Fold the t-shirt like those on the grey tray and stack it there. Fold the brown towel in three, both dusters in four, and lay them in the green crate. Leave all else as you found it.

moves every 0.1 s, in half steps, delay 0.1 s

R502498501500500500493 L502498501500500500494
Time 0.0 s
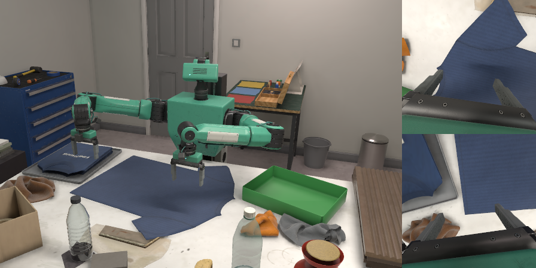C521 R368682652500600499592500462110e346642743 L489682589501600500408501538110e577640618

R499502496 L492500491
R495510488502502499487 L478502477498502501482
R489522476505502497500 L460510459495502503500
R483532466507504498485 L446516442493502504486
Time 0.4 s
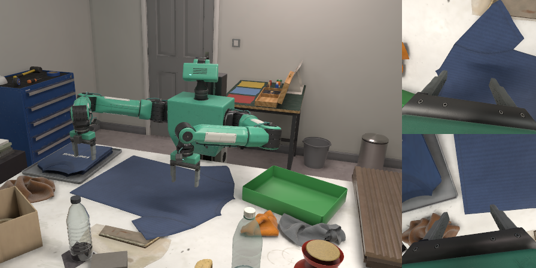C521 R366685649501600501592500461090e347642739 L484683584500600499408500539092e571640617

R482538461509504497500 L439524434493504504500
R484540464509504497485 L439530434493504504487
R484542468507504496500 L443536439491504503500
R486544471507504496486 L446540442490504505487
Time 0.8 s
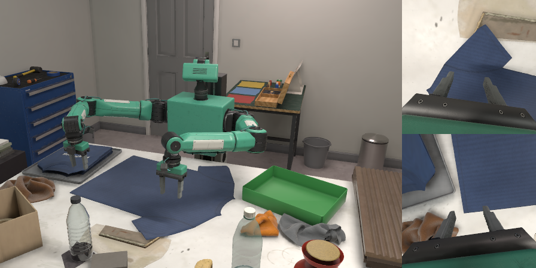C521 R362694640504600508591500458060e349645729 L471690569497600493409500542065e555644615

R489546476507504496500 L453546448490504505500
R492548479509506497492 L459552450490504505488
R495550482507504498500 L463554456490504505500
R496550486504502499497 L468556459491504503495
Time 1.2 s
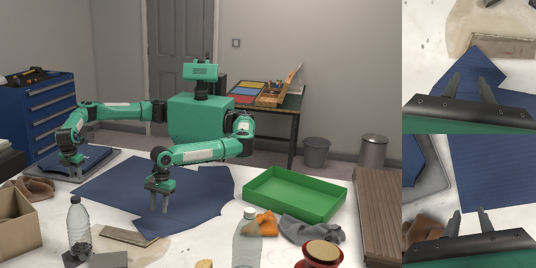C521 R359706635508599515589500455037e352650721 L461702558494599487410500544040e543650616

R498548491e509516476 L475560465493502502500
R500548494 L479562473
R501540496 L487558481
R501530498 L493546488499500502500
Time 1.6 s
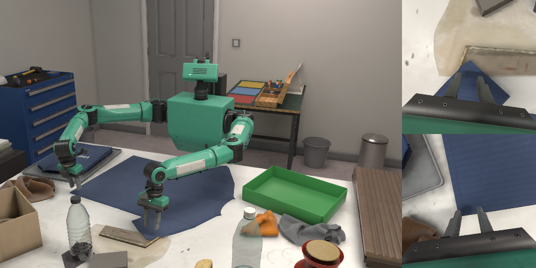C521 R359717633508598516589500455034e353654718 L455715552493599485411501545035e534658617

R500516500 L498526493
R502504501500500500497 L500510500499500502497
R503498503500500500497
hold
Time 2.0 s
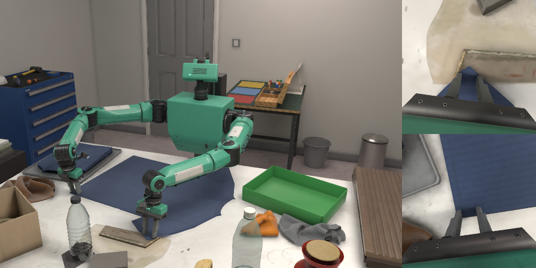C521 R358719633508598516589500455031e353655718 L455719551492598485411500545032e532660618

R502496501
hold
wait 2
L503496503
hold
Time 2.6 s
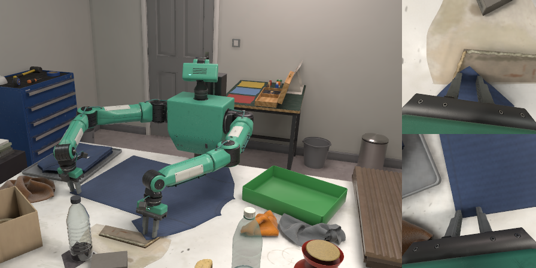C521 R358719633508598516589500455031e353655718 L455719551492598485411500545032e533660618

R505496504
hold
hold
R502496501
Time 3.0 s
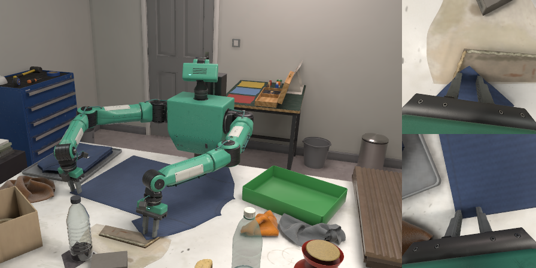C521 R359719633508598516589500455031e353655718 L455719551492598485411500545032e533660618

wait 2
L508500507503500497500
R502500501 L514502515507500496500
R502504501 L518502518510500495500
R503504503 L520502518510500495500
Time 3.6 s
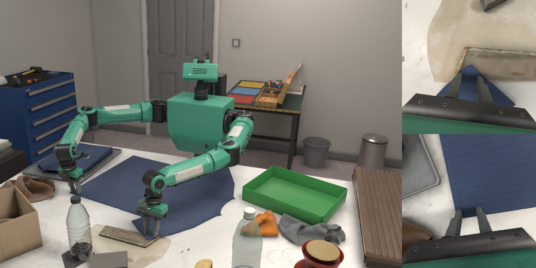C521 R359719633508598516589500455031e353655718 L456719552494599488411500545032e533660617

R503502503 L518502518510500495500
R502500501 L516502515509500497500
R502500501 L510502509
hold
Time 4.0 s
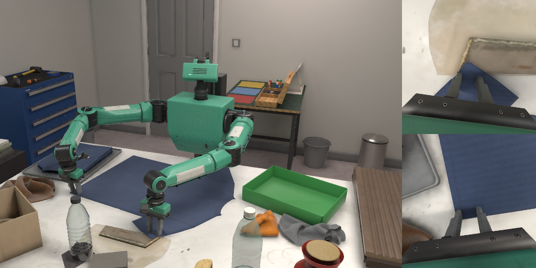C521 R359720633508598516589500455031e353655718 L460720555497600495411500545032e534660617

hold
hold
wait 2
L505496504
hold
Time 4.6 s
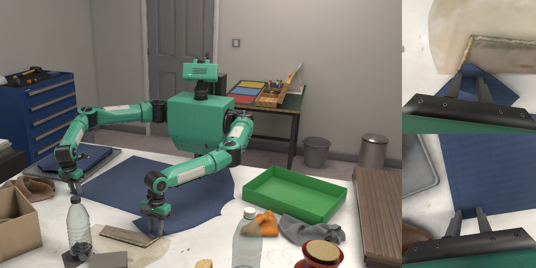C521 R359720633508598516589500455031e353655718 L460720555498600495411500545032e534660617

hold
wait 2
R502500501 L501500502
R504502501 L501504502
R503504503 L503506503
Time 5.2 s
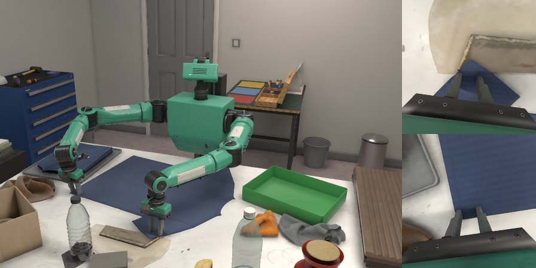C521 R359720633508598516589500455031e353656718 L460721556497600495411500545032e534660617

R503506503 L504504501
L502504501
R501504502 L501506502
L502508501
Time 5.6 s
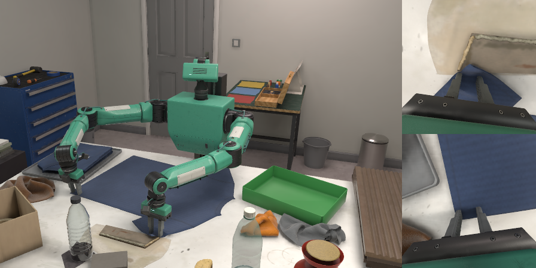C521 R359720633508599515589500455031e353656718 L460722556497600495411500545032e534661617

R503506503500500500495 L502506501500500500495
R504506501
R506504500500500500492 L502506501500500500490
R506504500
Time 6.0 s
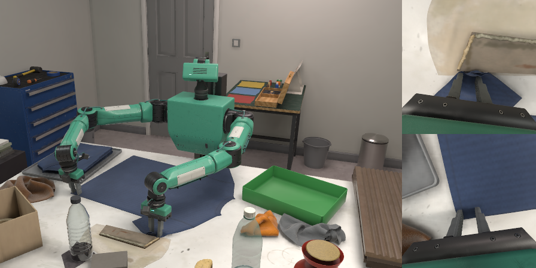C521 R359720633508599515589500455021e353656718 L460722556498600495411500545021e534661617

R506504500500500500495 L501506502500500500495
R509504498
R509504498502500499494 L502506501500500500494
R509504498
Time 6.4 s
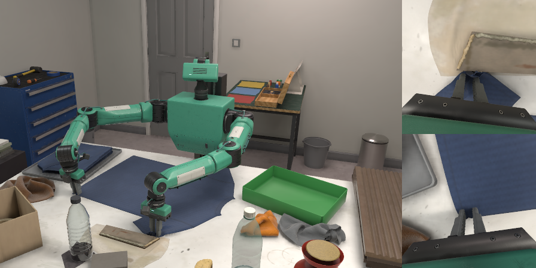C521 R360720633508599515589500455011e353656717 L460722556498600495411500545011e533661617

R507506498500500500497 L502506501502500501496
R507506498
R506504500
R509504498500500500495
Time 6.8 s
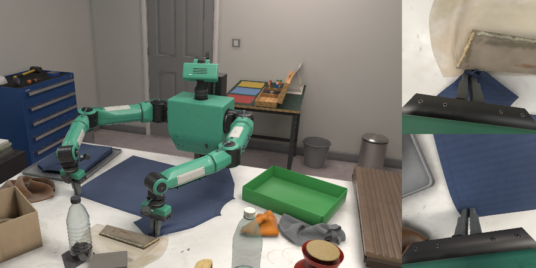C521 R361720632508599515589500455006e354656717 L460722555498600496411500545006e533661617

R509504498 L503506503
hold
R504506501
hold
R504504501
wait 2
R504498501 L503494503498500499500
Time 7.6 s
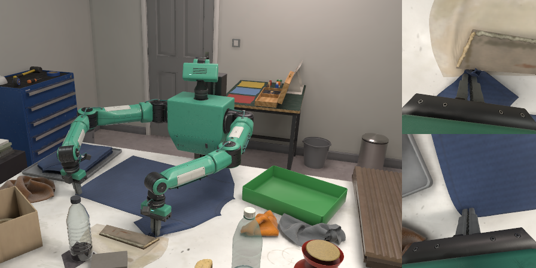C521 R362720632508599515589500454003e354656717 L460722556498600495411500545006e533661617

R503492503498500501500 L505482506498500501500
R505484506493500504500 L507466511497500503495
R506476508491500503500 L510454516495500503500
R507474511491500503500 L511450518495500503500
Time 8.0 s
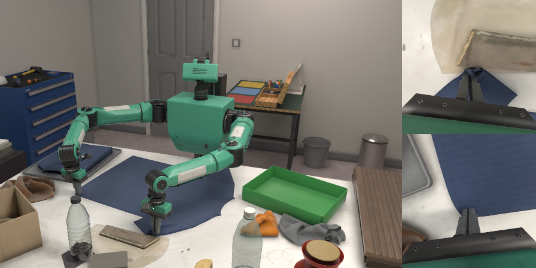C521 R362718632506599512589500454002e352654720 L460717557496600493411500545003e539658616

R507478511490500505500 L513452520495500503500
R507478511490500505500 L514452523495500503500
R509476513491500503500 L515454525495500503500
R508476515490500505500 L518456530495500503500
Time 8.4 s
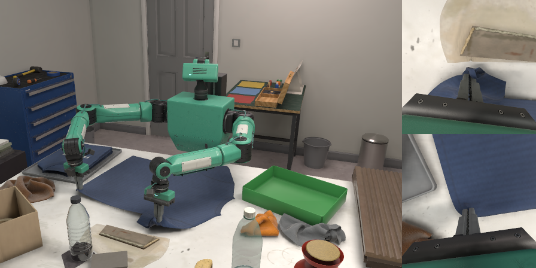C521 R364714634503600504589500454002e350652726 L463707561495599489411500545003e548652615

R510478516492500506500 L519458535
R511480518493500504500 L519460535497500503500
R509480517490500505500 L521462535495500503500
R509482519490500505500 L522466538495500503500
